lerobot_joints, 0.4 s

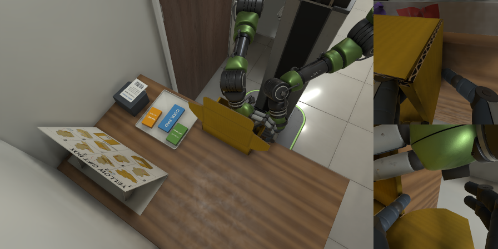R joints -18 0 88 17 -68 -76, 489 60 134, 15 88 -46, -20 48 85, 80, tips 0 -47 146, 12 50 147, -12 50 147. L joints -33 -4 84 -36 -77 -45, 461 47 31, 39 -24 -89, 13 97 -21, 16, tips 0 17 145, 12 -16 146, -12 -16 146. Torso joints 836. Base. Camera 930 103 979, -34 -32 -88, -55 83 -9
{"right_j1.pos": -18.2, "right_j2.pos": 0.3, "right_j3.pos": 88.3, "right_j4.pos": 16.9, "right_j5.pos": -68.4, "right_j6.pos": -75.8, "right_grip.pos": 64, "right_thumb_x.pos": 0.0, "right_thumb_y.pos": -47.2, "right_thumb_z.pos": 145.6, "right_index_x.pos": 11.5, "right_index_y.pos": 50.0, "right_index_z.pos": 146.7, "right_middle_x.pos": -11.5, "right_middle_y.pos": 50.3, "right_middle_z.pos": 146.6, "left_j1.pos": -33.5, "left_j2.pos": -4.1, "left_j3.pos": 84.0, "left_j4.pos": -36.1, "left_j5.pos": -77.4, "left_j6.pos": -45.5, "left_grip.pos": 13, "left_thumb_x.pos": 0.0, "left_thumb_y.pos": 16.9, "left_thumb_z.pos": 144.7, "left_index_x.pos": 11.5, "left_index_y.pos": -16.3, "left_index_z.pos": 146.3, "left_middle_x.pos": -11.5, "left_middle_y.pos": -15.8, "left_middle_z.pos": 145.9, "t1.pos": 835.5, "forward.pos": 0.0, "left.pos": 0.0, "turn_left.pos": 0.0}

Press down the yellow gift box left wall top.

{"right_j1.pos": -18.1, "right_j2.pos": 0.4, "right_j3.pos": 87.0, "right_j4.pos": 17.3, "right_j5.pos": -67.9, "right_j6.pos": -76.3, "right_grip.pos": 84, "right_thumb_x.pos": 0.0, "right_thumb_y.pos": -72.8, "right_thumb_z.pos": 141.2, "right_index_x.pos": 11.5, "right_index_y.pos": 50.0, "right_index_z.pos": 146.6, "right_middle_x.pos": -11.5, "right_middle_y.pos": 50.1, "right_middle_z.pos": 146.5, "left_j1.pos": -33.3, "left_j2.pos": -4.1, "left_j3.pos": 84.0, "left_j4.pos": -36.1, "left_j5.pos": -77.4, "left_j6.pos": -45.6, "left_grip.pos": 10, "left_thumb_x.pos": 0.0, "left_thumb_y.pos": 15.2, "left_thumb_z.pos": 145.0, "left_index_x.pos": 11.5, "left_index_y.pos": -12.5, "left_index_z.pos": 146.6, "left_middle_x.pos": -11.5, "left_middle_y.pos": -13.7, "left_middle_z.pos": 146.2, "t1.pos": 834.8, "forward.pos": 0.0, "left.pos": 0.0, "turn_left.pos": 0.0}
